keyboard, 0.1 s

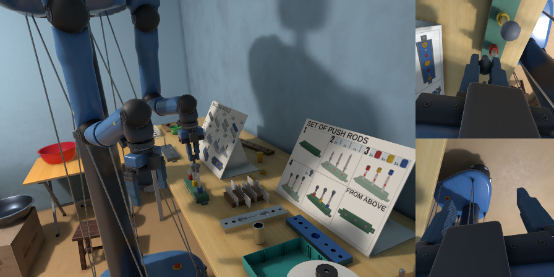R -198 376 735, 0 100 0, -54 0 -84, 94. L -102 444 1144, 0 100 0, -94 0 -35, 19. Base. Camera 573, -3 31 95, 100 10 0

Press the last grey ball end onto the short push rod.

L> a6 f3 w1 x9
